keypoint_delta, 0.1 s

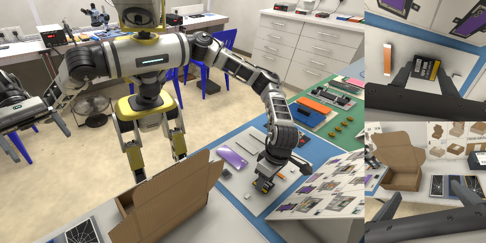R -350 358 364, 65 52 -55, -62 -5 -78, 110. L 282 583 409, 0 100 -1, -78 -1 -62, 56. Base. Camera 609, 0 62 79, 100 0 0

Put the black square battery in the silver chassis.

L500497500504500503496500497 B500500500
